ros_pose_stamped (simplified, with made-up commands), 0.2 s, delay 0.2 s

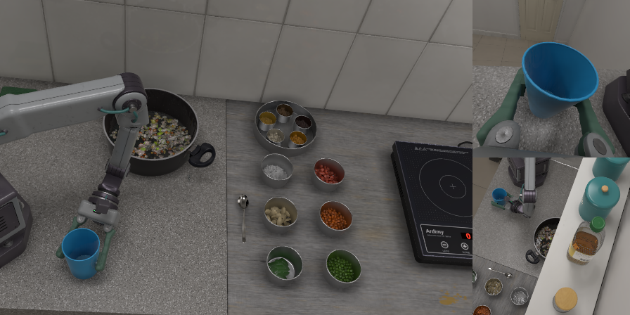R 116 -232 59, -82 -44 -38, -47 88 -1, 75. Camera -144 -715 1156, 52 33 -79, 69 -71 16
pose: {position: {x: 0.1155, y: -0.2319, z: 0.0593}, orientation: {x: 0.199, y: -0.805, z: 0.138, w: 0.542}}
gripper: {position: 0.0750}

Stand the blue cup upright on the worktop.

pose: {position: {x: 0.1156, y: -0.2319, z: 0.0592}, orientation: {x: 0.199, y: -0.805, z: 0.139, w: 0.541}}
gripper: {position: 0.1000}
